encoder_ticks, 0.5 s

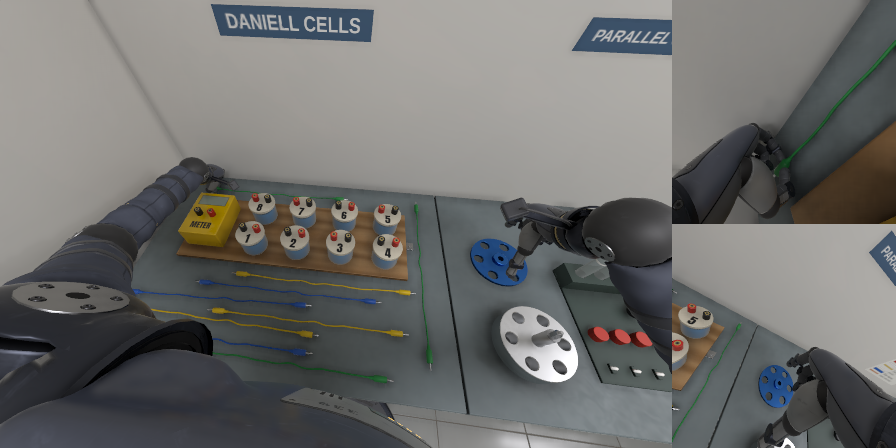R joints 40 44 -35 130 37 -102 51, 481 -200 228, 0 0 -100, 100 0 0, 72, tips 15 -12 123, 15 106 124, 6 44 74, -10 40 67, -21 39 60. L joints 29 53 -28 54 33 -40 7, 560 651 -1, -8 37 -93, -97 -23 0, 1, tips 17 -35 106, 18 -58 107, 6 -43 65, -10 -41 58, -21 -40 52. Torso joints 791. Base. Camera 119 26 644, 56 21 -80, 35 -94 0
2505,2545,1652,3529,2473,893,2626,72,15,-12,123,15,106,124,6,44,74,-10,40,67,-21,39,60,2375,2647,1727,2664,2424,1590,2128,1,17,-35,106,18,-58,107,6,-43,65,-10,-41,58,-21,-40,52,791,0,0,2048

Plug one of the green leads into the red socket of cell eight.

2506,2544,1651,3528,2473,892,2626,72,15,-12,123,16,106,124,6,44,74,-10,40,66,-21,39,60,2344,2738,1748,2791,2614,1532,2094,0,18,-38,105,18,-55,107,6,-44,63,-10,-42,56,-21,-41,51,791,0,0,2048
